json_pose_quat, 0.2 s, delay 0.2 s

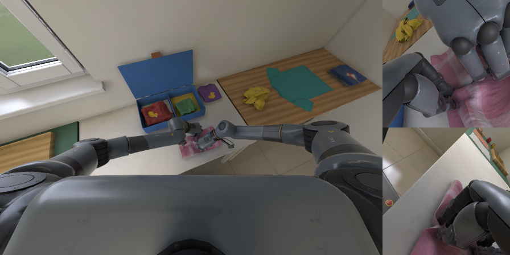R 359 -72 18, 8 8 -99, -39 92 4, 5, tips 17 32 123, 24 53 125, 6 55 125, -13 48 121. L 446 -33 18, 3 -4 -100, -38 92 -5, 0, tips 16 -36 125, 24 -50 125, 6 -48 125, -13 -47 121. Base. Head 0 63. Camera 111 0 780, 46 0 -89, 0 -100 0
{"right": {"position": [0.359, -0.072, 0.018], "rotation": [0.050, -0.197, 0.979, 0.031], "gripper": 0.005, "thumb": [0.017, 0.032, 0.123], "index": [0.024, 0.053, 0.125], "middle": [0.006, 0.055, 0.125], "ring": [-0.013, 0.048, 0.121]}, "left": {"position": [0.446, -0.033, 0.018], "rotation": [0.013, -0.196, 0.980, -0.021], "gripper": 0.000, "thumb": [0.016, -0.036, 0.125], "index": [0.024, -0.050, 0.125], "middle": [0.006, -0.048, 0.125], "ring": [-0.013, -0.047, 0.121]}, "base": [0.000, 0.000, 0.000], "head": [-0.002, 1.099]}

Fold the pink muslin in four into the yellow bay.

{"right": {"position": [0.360, -0.073, 0.015], "rotation": [0.049, -0.197, 0.979, 0.030], "gripper": 0.000, "thumb": [0.020, 0.061, 0.112], "index": [0.023, 0.035, 0.118], "middle": [0.006, 0.045, 0.120], "ring": [-0.013, 0.047, 0.121]}, "left": {"position": [0.446, -0.031, 0.014], "rotation": [0.012, -0.197, 0.980, -0.020], "thumb": [0.021, -0.072, 0.108], "index": [0.022, -0.031, 0.115], "middle": [0.006, -0.039, 0.120], "ring": [-0.013, -0.048, 0.121]}}
